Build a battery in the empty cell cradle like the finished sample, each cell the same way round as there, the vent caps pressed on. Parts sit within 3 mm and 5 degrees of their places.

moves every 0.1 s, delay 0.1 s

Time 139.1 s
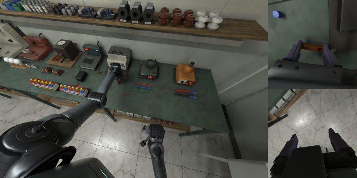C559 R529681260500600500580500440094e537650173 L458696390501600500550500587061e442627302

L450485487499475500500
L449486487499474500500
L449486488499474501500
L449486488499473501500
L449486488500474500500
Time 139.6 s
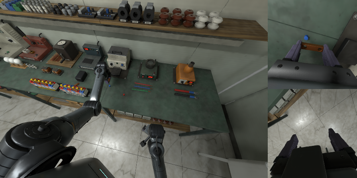C559 R529681260500600500580500440094e537650173 L431687383501600500505500600061e432635293

L449486487500474500500
L449487487499474501500
L449486488499474501500
L449485488500474500500
L449486487500474500500
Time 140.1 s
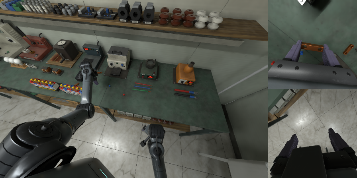C559 R529681260500600500580500440094e537650173 L403679376500600500456500590061e421637289

L449487487500474500500
L449487488500474500500e474492501
L449488488499474501500
L449489488499475501500
L449491487500475500500
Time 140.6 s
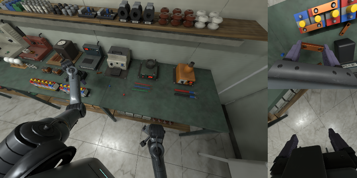C559 R529681260500600500580500440094e537650173 L375672369500600500418500557061e408634289

L453496488500476500500
L459503490500479501500
L475513494500487501500
L491520497500495500500
L500515499
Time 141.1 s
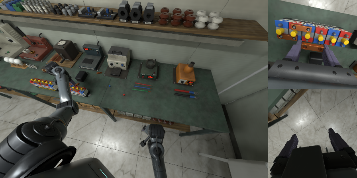C559 R529681260500600500580500440094e537650173 L352673363500600500402500521061e400629290

hold
hold
hold
L500502500499501500500
L500504500499502501500
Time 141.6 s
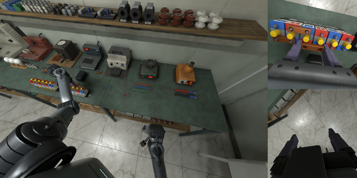C559 R529681260500600500580500440094e537650173 L352676363500600500402500520061e401630290

L500505500
L500507500
L500508500
L500508500
L500505500
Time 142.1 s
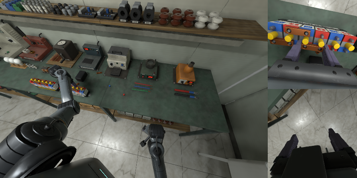C559 R529681260500600500580500440094e537650173 L352680363500600499402500522061e401630291

hold
hold
L500502500500500500510
L500502500500500500509
hold
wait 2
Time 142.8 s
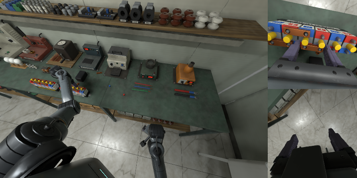C559 R529681260500600500580500440094e537650173 L351681363500600500402500522071e402630291

hold
L500494500
L500483500
L503474505501499500508
L509470513503498500500
L516473523505496501500
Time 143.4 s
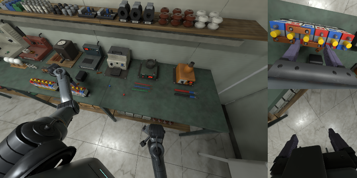C559 R529681260500600500580500440094e537650173 L352675364500600500402500521070e400629291

L523482533507494501500
L528488540509492501500
L530490542510492501500
L529491541510492500500
L529492541510493500500
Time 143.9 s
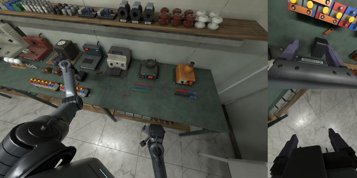C559 R529681260500600500580500440094e537650173 L365665382497599514401495509078e407626298

L529491542510493500500e524486522
L529491542510492500500
L529490542510492500500
L529491541509493499500
L529491540510493499500
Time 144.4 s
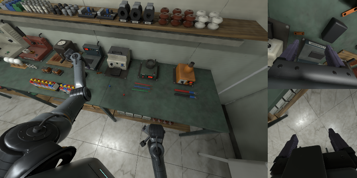C559 R529681260500600500580500440094e537650173 L381660405494595531400496493078e420619310

L528492540510493499500
L524499534508494499500
L517505525506496499500
L510507514504498499500
L504505504
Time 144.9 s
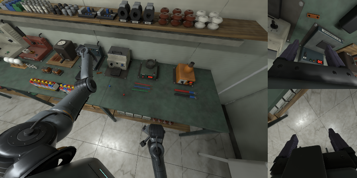C559 R529681260500600500580500440094e537650173 L394658425491589544402499481078e429608318

L500502500
hold
hold
R500502500 L500502500
R500507500e500506500 L500507500e501507500
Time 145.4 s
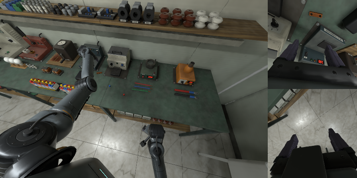C559 R529681260500600500580500440094e537650173 L395659426491588546402500481078e430608318

R500513500e500514500 L500514500e501514500
R500519500e500519500 L500520499e501520500
R500524500e500520499 L500524500e501521500
R500526500e499521499 L500525500e500521500
R500522500e500521499 L500522500e500521500
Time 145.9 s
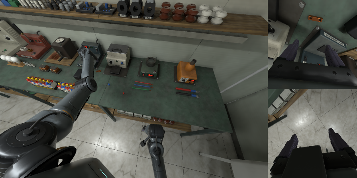C559 R527688261500600500579500439094e534654174 L397665430492589546402500483078e430611321

R500519500e500520500 L500520500e500521500
R500519500e500520500 L500519500e500521500
R500521500e500520500 L500521500e501521500
R500521500e500521500 L500521500e501521500
R500520500e500521500 L500520500e500521500
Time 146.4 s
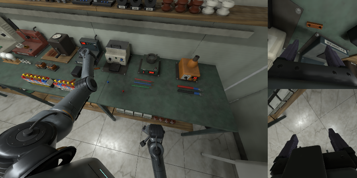C560 R529689262500600500580500440094e537655175 L396667429491589546402500481078e430613321

R500520500e500520500 L500520501e500521500
R500520500e500520500 L500520500e500521500
R500519500e501520500 L500519500e501521500
R500514500e501520502 L500514500e501520500
R500507500e501513502 L500507500e501513500
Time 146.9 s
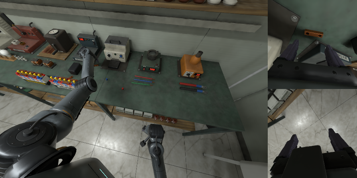C559 R525684257500600500579500439094e532650170 L394661425492589546402500482078e427608317

Le501504500
hold
hold
hold
L500503500
L500512499500500501500
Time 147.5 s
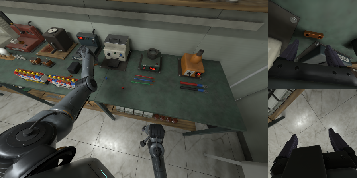C560 R530685262500600500580500440094e538655175 L396663428491588546402500481078e431612320

L500521499
L500525498
L500521499501500500500
L500511500
hold
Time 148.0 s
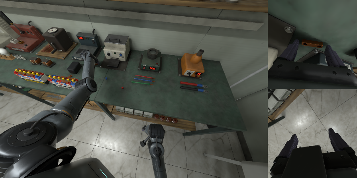C560 R530685262500600500580500440094e538655175 L396672427490588546402499481078e431614319

L500500501
L500500500500500500460
L500500500500500500460
L501501500500500500460
L500500500500500500460
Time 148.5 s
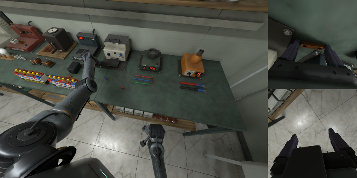C560 R530685262500600500580500440094e538655175 L396674427491588546402500481068e431614319

L500500500500500500460
L500500500500500500490
L500498500500500500490
L499488499500500500490
L495476497500501500500
L485471488499503500500
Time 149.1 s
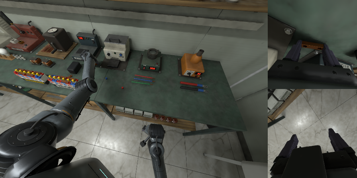C560 R530685262500600500580500440094e538655175 L396673427491588546402500481061e431614319

L474472477499504500500
L467477470500505500500
L463480467499506500500
L462481467499507500500
L462481468500507500500
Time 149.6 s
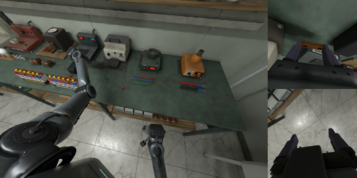C560 R530685262500600500580500440094e538655175 L382658415495588546401500489061e426623313

L462484467500506500500
L462485466499506500500
L461484466499507500500
L461484467500507500500
L462485467500506500500
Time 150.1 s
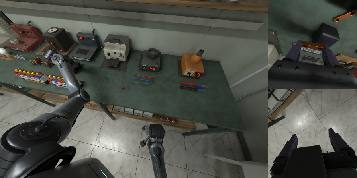C560 R530685262500600500580500440094e538655175 L362648396501589546400500502061e416627307

L462486466500506500500
L462485466500507500500
L463486467500507500500
L465492470500506500500
L469500473500505500500
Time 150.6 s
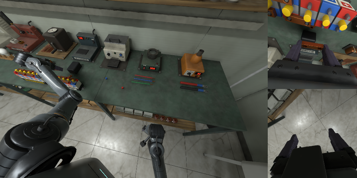C560 R530685262500600500580500440094e538655175 L341640377507588546401500515061e405625304

L481511483
L493518494500501500500
L500514499
hold
L500500500
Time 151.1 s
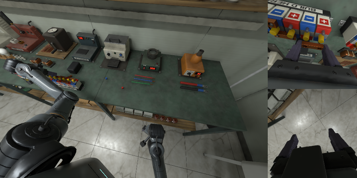C560 R530685262500600500580500440094e538655175 L332645370509588546402500520061e401625302

hold
hold
L500502500
L499505499
L500506499
